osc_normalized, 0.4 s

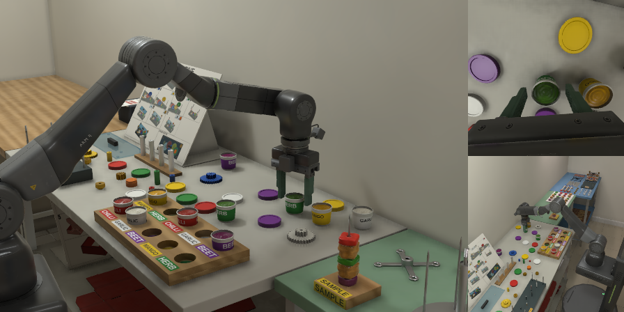R 756 -23 42, 0 0 -100, 38 -93 0, 68. Base. Camera -24 -1276 629, 42 85 -31, 89 -45 -2

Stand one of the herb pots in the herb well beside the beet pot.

[-0.001, 0.001, -0.025, 0.000, 0.000, 0.000, 0.20, 0.000, 0.000, 0.000]
